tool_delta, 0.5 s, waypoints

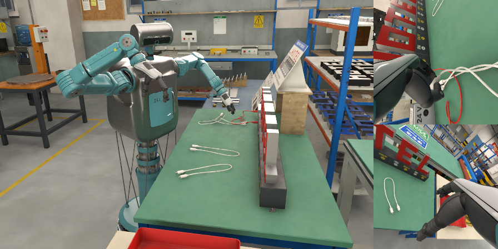R -135 304 1149, 0 100 0, 81 0 -59, 96, tips 15 -12 123, 21 106 124, 4 106 125. L 274 606 1808, 42 90 13, -29 -1 96, 2, tips 18 -35 105, 19 -58 107, 7 -45 62. Base. Camera 675, -1 35 94, 100 3 0

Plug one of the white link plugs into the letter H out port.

R500500500 L501378512516506536498t501491496i502510494m500500500
